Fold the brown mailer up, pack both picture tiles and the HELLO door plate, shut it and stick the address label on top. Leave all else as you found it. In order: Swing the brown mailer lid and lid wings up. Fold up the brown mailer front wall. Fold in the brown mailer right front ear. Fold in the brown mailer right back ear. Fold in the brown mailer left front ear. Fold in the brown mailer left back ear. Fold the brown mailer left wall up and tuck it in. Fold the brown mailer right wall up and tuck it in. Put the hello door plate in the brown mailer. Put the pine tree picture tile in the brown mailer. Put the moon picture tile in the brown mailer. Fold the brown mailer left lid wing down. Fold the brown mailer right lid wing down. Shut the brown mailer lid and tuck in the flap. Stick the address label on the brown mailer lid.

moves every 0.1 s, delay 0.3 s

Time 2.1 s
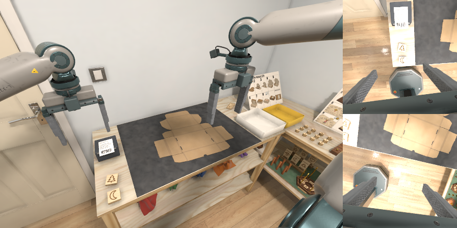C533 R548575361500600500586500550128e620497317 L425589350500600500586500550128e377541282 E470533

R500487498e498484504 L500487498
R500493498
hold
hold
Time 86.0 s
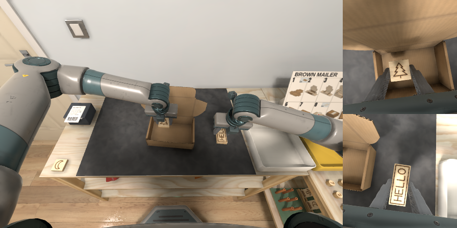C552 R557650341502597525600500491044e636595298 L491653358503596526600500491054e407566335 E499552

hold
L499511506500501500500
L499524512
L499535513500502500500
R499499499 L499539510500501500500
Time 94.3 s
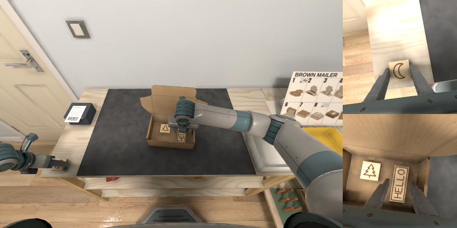C552 R514667355503596526600500490058e595609320 L367675313500596526600500500054e334555238 E499552

R558488484 L537463509500501500500
R563496483 L550479514
R564497482 L558492516500502500500
R563498482e558482464 L562498517
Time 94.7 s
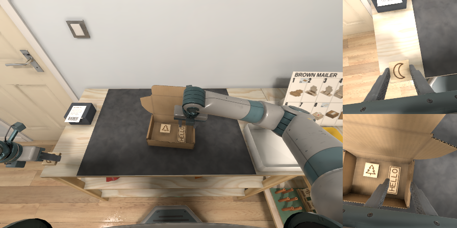C552 R522651353503596527600500491058e604601322 L369657313500596527600500500054e334553229 E499552

R558497483 L562500516500502500500
R549497485 L563500516
R535498489 L563500516e518510574
R519499494 L563500516500501499500e525509576
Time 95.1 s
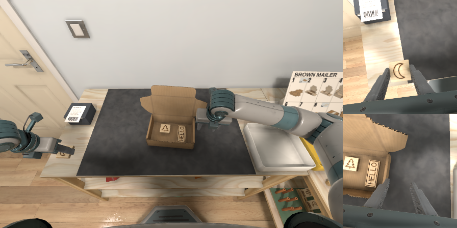C552 R544650347502596526600500491058e624597310 L387652319500596526600501499054e334554244 E499552

L563500516500502499500e530511574
L562501516e534513571
L562500516500502500500e539513570
L562500516
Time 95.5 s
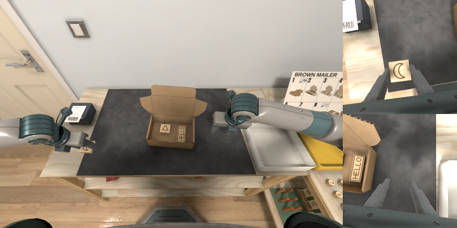C552 R557650343502596526600500491058e637591300 L409652325500596526600501497054e339558270 E499552

L563499516500502500500
L563500516
L562500516e554512554
L562501516501501499500e556509550
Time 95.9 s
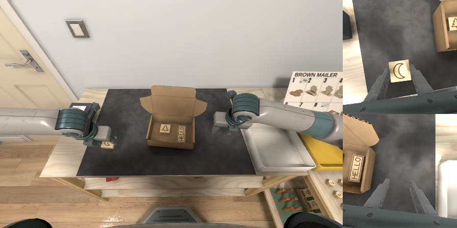C552 R558650343503597526600500490058e637591300 L431653331501597526600501495054e352562294 E499552

L562500516501502499500e558508545
L562500516
L562499516
L561500516500502500500
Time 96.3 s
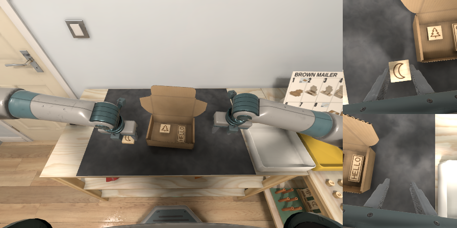C552 R558650343503597526600500490058e637591300 L453653337501597526600501494054e371567314 E499552

L557500515e556504527
L549500512
L535499509
L519499504
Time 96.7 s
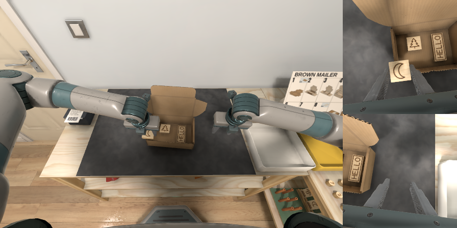C552 R558650343503597526600500490058e636591300 L475653343501597526600501492054e391570328 E499552

hold
hold
hold
hold
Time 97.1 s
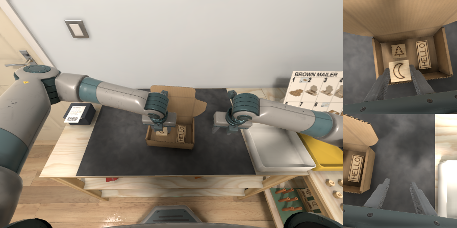C552 R557650343503597526600500490058e636591300 L489653347501597526600501491054e405571334 E499552

hold
hold
R499499499 L498499499
R498499499
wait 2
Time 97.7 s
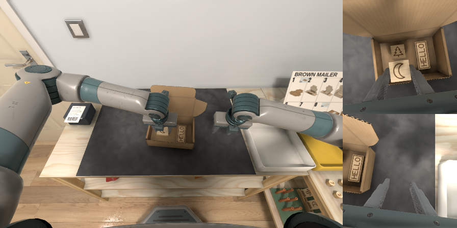C552 R557650343503597526600500490058e636591300 L490654347502597526600500491054e405571334 E499552

hold
L499512499
L499525499
L499536499
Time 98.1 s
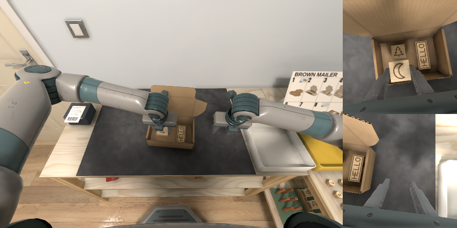C552 R557650343503597526600500490058e636591300 L489654347502597526600500491054e405571334 E499552

L500538499500500499500
L499538499e503523494
L499536499e503521494
L499528499e503517495
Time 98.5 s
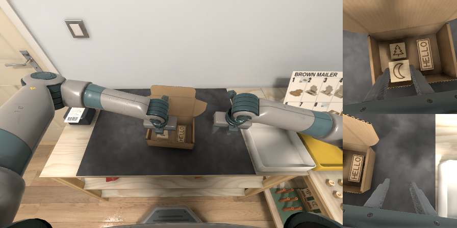C552 R557650343503597526600500490058e636591300 L489662348502597526600501491054e406576333 E499552

L499519499e501512496
L499510499e502507498
Le501501500
hold
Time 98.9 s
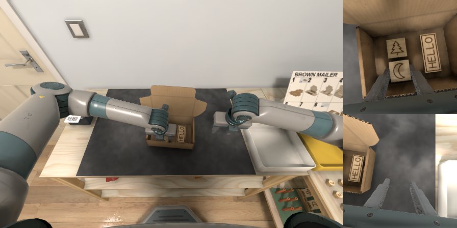C552 R557650343503597526600500490058e636591300 L489675348502597526600500491054e407584330 E499552

hold
hold
R492488508502491502500 L499499499500500500514
R484477516504482503500 L499497499
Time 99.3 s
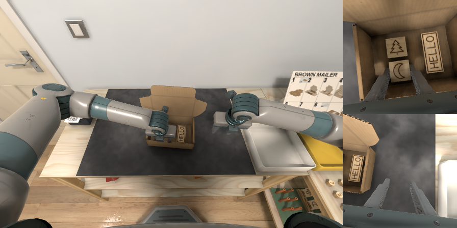C552 R557650343503597526600500490058e636591300 L489676348502597526600500491054e407585330 E499552

R476466525507473505500 L500487499
R471461527508469506500 L500473499
R469458530508466507500 L499455500
R469456530508465507500 L497445500500501500500e491467507
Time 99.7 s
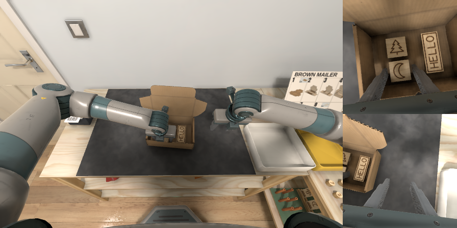C552 R554645346497596529600502504058e636590301 L489676347502597526600500491068e407585330 E499552

R469456529508465507500 L485445502500507500500e478459503
R469456528509466507500 L471454503500514499500
R468456528509466508500 L453470506501522499500
R468456527509466508500 L440484508501527499500
